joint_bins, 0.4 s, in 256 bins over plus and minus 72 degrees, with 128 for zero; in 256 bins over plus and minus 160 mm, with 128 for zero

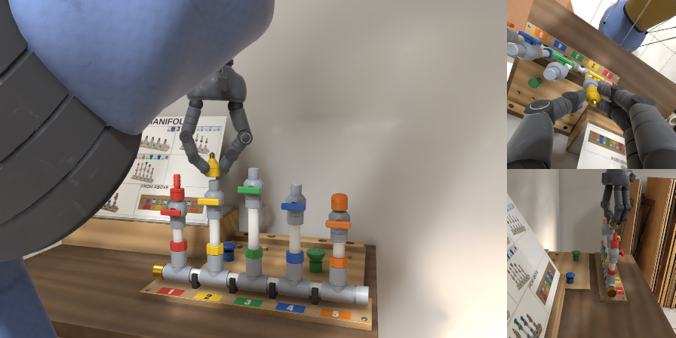R joints 137 26 -111 125 -64 36 59, 554 -32 1082, -4 3 -100, -65 76 5, 17, tips 0 -20 176, 15 19 178, -15 19 178. Torso joints 569. Camera -35 -471 1168, 85 51 -14, 51 -86 -1

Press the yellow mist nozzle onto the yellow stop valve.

127 128 128 129 128 125 129 2 128 128 128 128 128 128 128 128 128 128
